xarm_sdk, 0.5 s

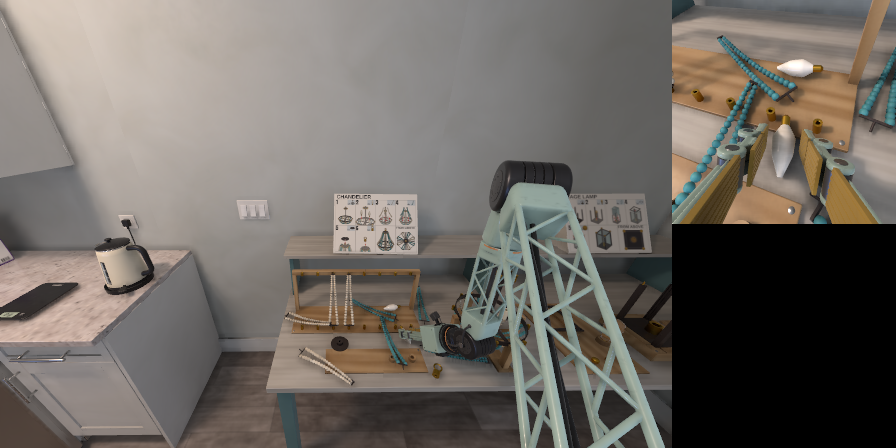R 759 -117 32, 66 30 -69, 25 -95 -18, 44. Base. Camera 73 209 881, 91 -1 -42, -1 -100 0
arm.set_servo_cartesian([758.5, -117.0, 32.4, -165.8, -44.4, 4.5])
arm.set_gripper_position(215)
base.move(0.0, 0.0, 0.0)

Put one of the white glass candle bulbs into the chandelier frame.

arm.set_servo_cartesian([764.8, -114.0, 27.1, -166.1, -44.5, 4.5])
arm.set_gripper_position(133)
